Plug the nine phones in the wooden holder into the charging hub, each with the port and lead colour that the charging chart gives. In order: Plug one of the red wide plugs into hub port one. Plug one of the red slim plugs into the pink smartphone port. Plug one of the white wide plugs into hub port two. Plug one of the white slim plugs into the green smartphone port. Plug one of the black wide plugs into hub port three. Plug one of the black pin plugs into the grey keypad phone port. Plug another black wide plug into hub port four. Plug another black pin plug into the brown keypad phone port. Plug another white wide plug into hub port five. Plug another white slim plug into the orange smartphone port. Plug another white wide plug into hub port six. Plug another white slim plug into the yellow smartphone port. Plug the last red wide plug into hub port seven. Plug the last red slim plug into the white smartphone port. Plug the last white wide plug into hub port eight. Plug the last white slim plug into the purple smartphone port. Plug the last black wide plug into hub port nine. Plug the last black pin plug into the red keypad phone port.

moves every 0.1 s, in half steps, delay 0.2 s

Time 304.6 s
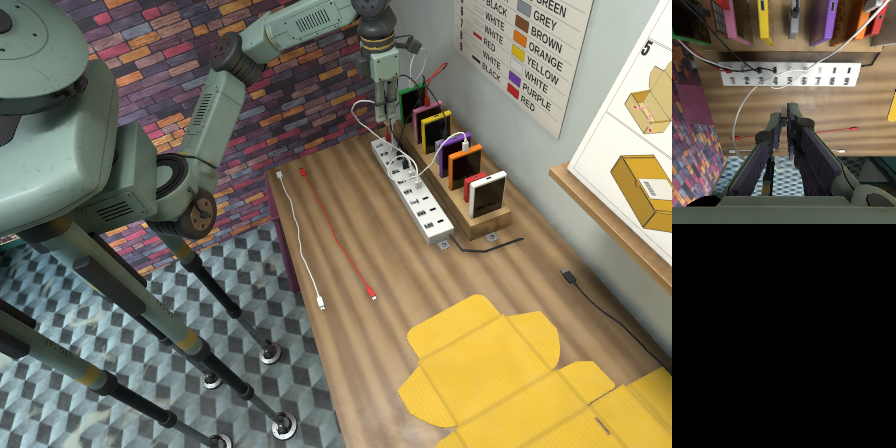C548 R501636456494600497530499405007e423607477

R602536518497500515500e618502429
R603538489499500511500e619502415
R585528486501500507500e598502414
R564516498e574500424
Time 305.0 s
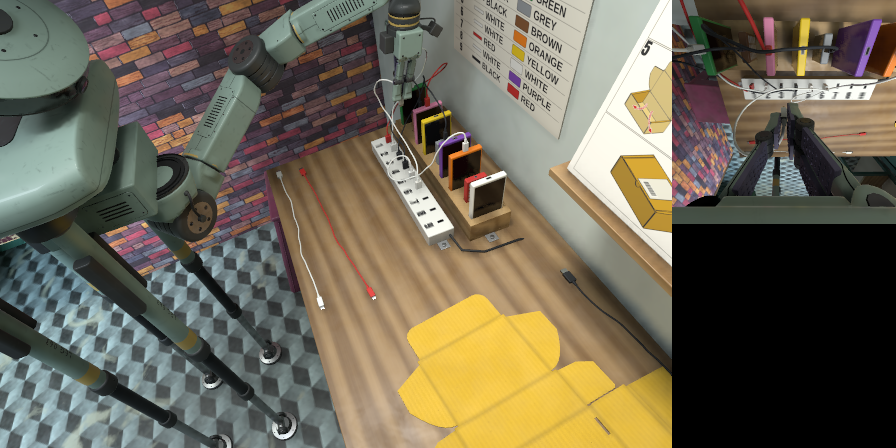C548 R517640466484598493531498405007e444608463

R546506511e556500434
R536502511e548504436
R522500507503500497500e530502458
R510500502
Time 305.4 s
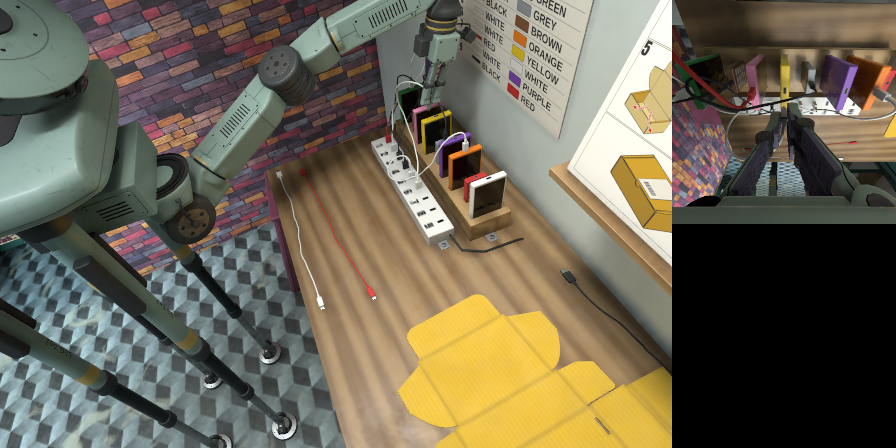C548 R529643466481598493531499405007e458609448

hold
hold
hold
hold
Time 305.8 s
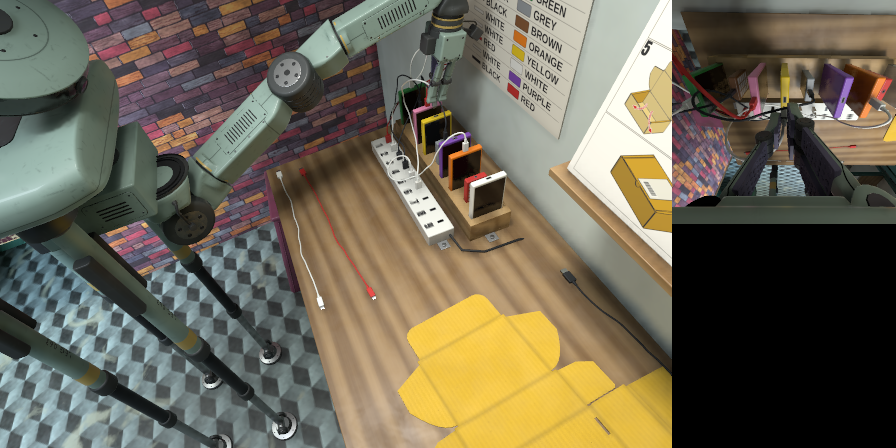C548 R531643467482598493531499405007e459609446

hold
hold
R503516500
R506530500
R506526500
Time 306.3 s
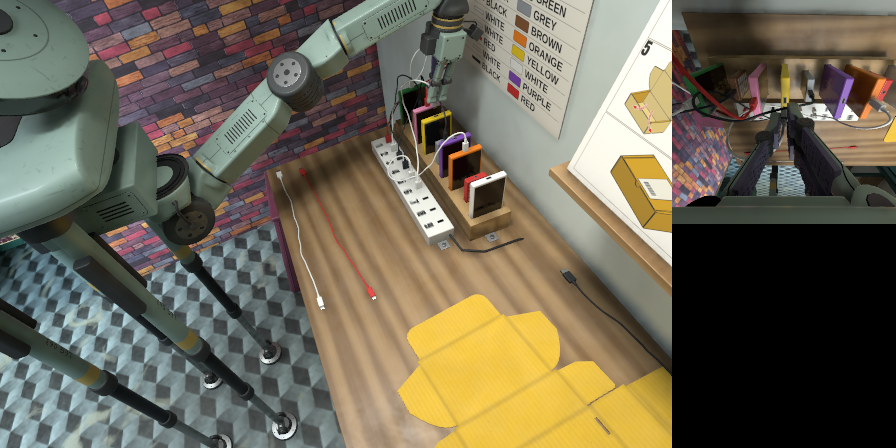C548 R531644466482598494531500405007e459609446

hold
hold
hold
hold
